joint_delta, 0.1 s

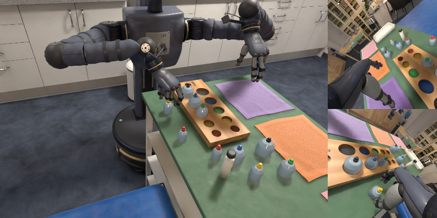R joints 96 42 -84 121 76 -68 41, 471 -54 64, 0 0 -100, 74 67 0, 55, tips 15 12 124, 24 82 125, 6 82 125, -10 40 66, -21 39 59. L joints 100 54 -66 110 76 -97 52, 523 233 189, 0 0 -100, -100 0 0, 96, tips 15 12 123, 23 -106 124, 6 -106 125, -10 -40 66, -21 -39 60. Torso joints 451. Base. Camera 1148 -320 600, -73 27 -63, 30 95 5

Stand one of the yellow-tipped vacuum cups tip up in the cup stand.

R475502487507467514508501t500500500i500500500r500500500l500500500 Lt500500500i499500500m500500500r500500500l500500500 B500500500
